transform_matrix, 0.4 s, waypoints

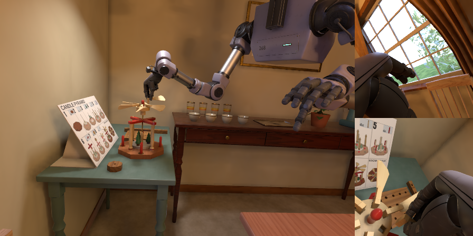R 502 -398 291, -5 -1 -100, 24 -97 -1, 4, tips 15 37 124, 21 56 126, 5 55 126, -12 42 56, -28 39 51. L 389 334 342, 61 -1 -79, -77 -26 -59, 96, tips 15 12 123, 26 -105 124, 5 -106 125, -16 -106 122, -40 -102 103. Base. Camera 838 613 406, -44 -87 -20, -90 44 7
right matrix: 0.969 0.239 -0.055 0.502 0.239 -0.971 -0.007 -0.398 -0.055 -0.007 -0.998 0.291; gripper: 0.004; thumb: 0.015 0.037 0.124; index: 0.021 0.056 0.126; middle: 0.005 0.055 0.126; ring: -0.012 0.042 0.056; little: -0.028 0.039 0.051
left matrix: 0.201 -0.767 0.610 0.389 -0.965 -0.261 -0.009 0.334 0.166 -0.587 -0.793 0.342; gripper: 0.096; thumb: 0.015 0.012 0.123; index: 0.026 -0.105 0.124; middle: 0.005 -0.106 0.125; ring: -0.016 -0.106 0.122; little: -0.040 -0.102 0.103
base: 0.000 0.000 0.000

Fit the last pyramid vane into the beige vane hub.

right matrix: 0.980 0.187 -0.070 0.515 0.188 -0.982 0.000 -0.379 -0.069 -0.013 -0.998 0.288; gripper: 0.000; thumb: 0.016 0.051 0.119; index: 0.020 0.048 0.123; middle: 0.005 0.048 0.122; little: -0.027 0.039 0.052
left matrix: 0.199 -0.768 0.608 0.388 -0.966 -0.260 -0.012 0.333 0.168 -0.585 -0.794 0.342
